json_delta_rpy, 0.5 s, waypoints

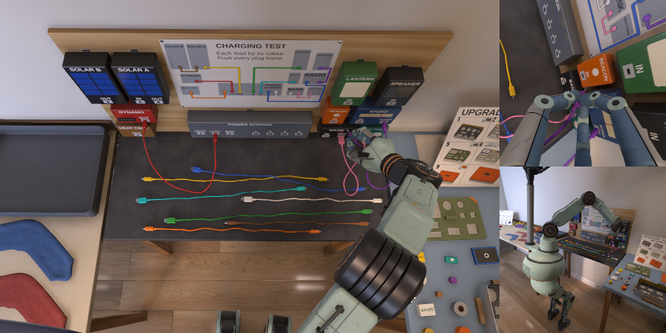R 625 -223 986, 71 41 -57, 68 -62 40, 3, tips 0 -12 146, 3 2 141, -11 7 146. Base. Camera 172 38 1877, 35 3 -94, 9 -100 1

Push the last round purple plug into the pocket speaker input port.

{"arm": {"position": {"x": 21.6, "y": -87.1, "z": 67.6}, "rotation": {"roll": 0.5, "pitch": -0.7, "yaw": -18.5}, "grip": 0.00, "thumb": {"thumb_x": -0.5, "thumb_y": 11.0, "thumb_z": -5.5}, "index": {"index_x": -1.2, "index_y": -0.1, "index_z": -0.4}, "middle": {"middle_x": 11.6, "middle_y": -14.4, "middle_z": -9.0}}}
